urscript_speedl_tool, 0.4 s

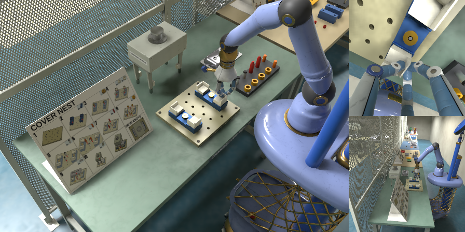R 215 1066 1034, 1 100 -10, 69 6 72, 1, tips 0 -12 146, 5 5 145, -5 5 146. Base. Camera 1146, 0 76 65, 100 0 0

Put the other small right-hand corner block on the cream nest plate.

speedl(in_tool([0.001, 0.001, 0.012, 0.00, 0.00, 0.00]), a=5)
rq_move(225)
set_thumb([0.000, 0.000, 0.000])
set_index([0.000, 0.000, 0.000])
set_middle([0.000, 0.000, 0.000])
set_base([0.000, 0.000, 0.000])
